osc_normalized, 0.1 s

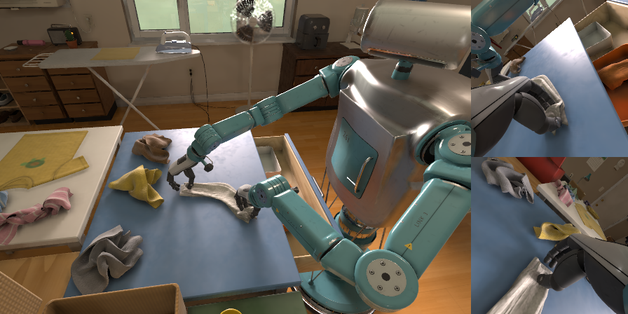R 691 -99 137, -2 0 -100, 100 -10 -2, 26, tips 15 26 124, 21 67 125, 4 67 126. L 480 43 137, 0 -1 -100, -45 89 -1, 26, tips 15 -26 124, 21 -67 125, 4 -68 125. Base. Camera 607 553 785, -12 -77 -63, -99 15 1

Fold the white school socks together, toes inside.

[0.008, -0.002, 0.024, 0.000, 0.000, 0.000, 0.45, 0.000, 0.000, 0.000, 0.000, 0.000, 0.000, 0.000, 0.000, 0.000, -0.001, 0.003, 0.018, 0.000, 0.000, 0.000, 0.45, 0.000, 0.000, 0.000, 0.000, 0.000, 0.000, 0.000, 0.000, 0.000, 0.000, 0.000, 0.000]
